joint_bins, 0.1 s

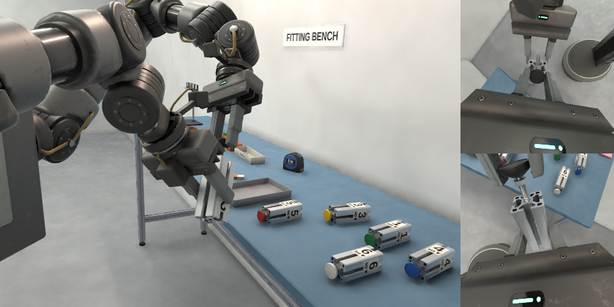R joints 112 -8 -80 93 -69 -6 -68, 467 202 194, 33 52 -79, 95 -17 28, 40. L joints -13 135 19 114 -14 50 -117, 457 264 268, 11 -63 -77, -90 27 -35, 29. Torso joints 582. Camera 692 -336 419, -34 91 -26, 94 35 2

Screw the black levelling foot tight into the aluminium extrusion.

128 128 128 128 128 128 128 69 129 130 124 128 133 128 87 60 128
